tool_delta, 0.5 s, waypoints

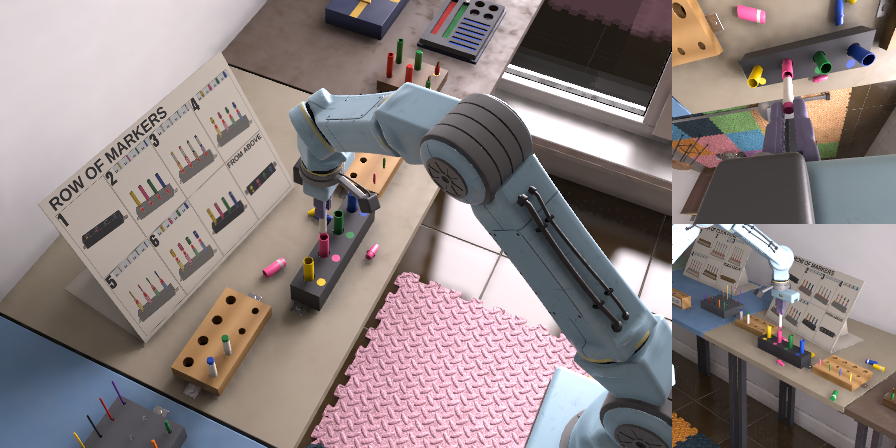R -18 1031 833, -1 100 0, 44 0 90, 10. Base. Camera 1207, 0 79 61, 100 0 0

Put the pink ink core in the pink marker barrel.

R499501524500499500490
